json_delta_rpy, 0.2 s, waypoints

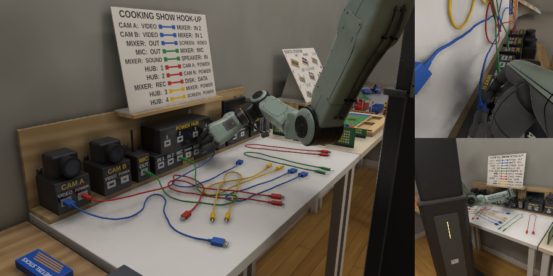R 213 -618 47, 35 -67 -65, 86 50 -6, 8, tips 26 36 128, 24 73 130, 8 54 76, -13 52 67. Base. Camera 624 500 426, -33 -90 -27, -94 35 -1

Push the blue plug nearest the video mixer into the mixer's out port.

{"arm": {"position": {"x": -0.9, "y": 2.0, "z": 2.8}, "grip": 0.10, "thumb": {"thumb_x": -0.4, "thumb_y": -3.8, "thumb_z": 0.3}, "index": {"index_x": -0.5, "index_y": 2.9, "index_z": 0.0}, "middle": {"middle_x": 0.0, "middle_y": 0.1, "middle_z": 0.0}, "ring": {"ring_x": 0.0, "ring_y": -0.8, "ring_z": 0.5}}}
